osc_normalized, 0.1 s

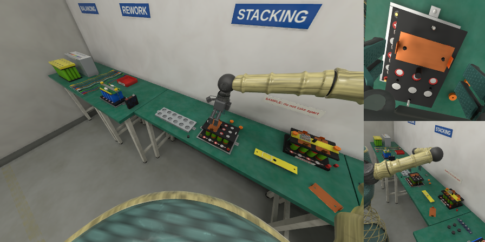R 699 -108 137, 0 1 -100, 91 -41 0, 112. Camera 131 13 644, 70 12 -70, 17 -99 0

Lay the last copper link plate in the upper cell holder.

[-0.004, -0.022, 0.000, -0.001, -0.001, -0.007, -1.00]
